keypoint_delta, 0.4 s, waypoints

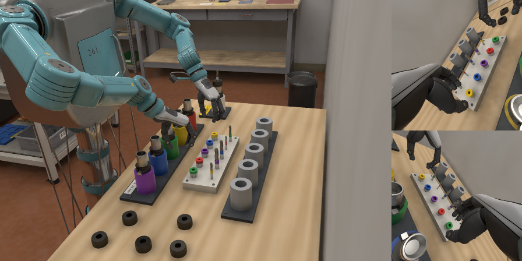R -88 568 979, 0 100 0, 100 0 8, 36, tips 15 21 124, 23 72 125, 6 72 125. L 16 586 1202, 0 100 0, -71 0 70, 39, tips 15 -19 124, 23 -73 126, 6 -74 125. Base. Camera 702, -3 47 88, 100 6 0

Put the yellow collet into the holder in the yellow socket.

R537568481497499496505499503t500500500i500500500m500500500 L511537484505499496497499503t500498501i500501500m500502500 B500499500
